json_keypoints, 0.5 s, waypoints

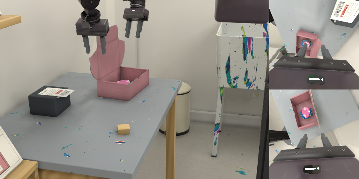R 540 -203 201, 3 45 -89, 96 -26 -10, 48. L 557 154 216, 4 -28 -96, 99 14 1, 50. Base. Camera -66 1453 576, 32 -88 -34, -94 -34 -2
{"right": {"points": [536.2, -256.8, 308.6, 507.2, -194.2, 204.6, 572.7, -211.9, 198.1]}, "left": {"points": [551.7, 187.5, 331.2, 591.9, 158.6, 216.4, 522.1, 149.0, 216.0]}, "base": [0.0, 0.0, 0.000]}

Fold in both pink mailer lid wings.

{"right": {"points": [564.7, -257.9, 304.4, 533.8, -201.2, 197.6, 601.8, -206.3, 197.1]}, "left": {"points": [594.0, 162.4, 337.6, 626.1, 127.2, 222.0, 555.9, 132.5, 222.3]}, "base": [0.0, -0.1, -0.001]}
